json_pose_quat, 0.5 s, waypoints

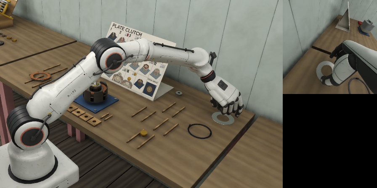R 849 -309 55, 35 4 -93, 10 -99 0, 59, tips 22 11 176, 21 122 178, 8 62 106, -14 57 94, -30 55 85. Base. Camera -298 -812 802, 64 57 -51, 70 -71 7
{"arm": {"position": [0.849, -0.309, 0.055], "rotation": [0.011, -0.982, -0.049, -0.181], "gripper": 0.059, "thumb": [0.022, 0.011, 0.176], "index": [0.021, 0.122, 0.178], "middle": [0.008, 0.062, 0.106], "ring": [-0.014, 0.057, 0.094], "little": [-0.030, 0.055, 0.085]}, "base": [0.000, 0.000, 0.000]}

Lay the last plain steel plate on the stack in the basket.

{"arm": {"position": [0.850, -0.308, 0.020], "ring": [-0.014, 0.057, 0.095]}}
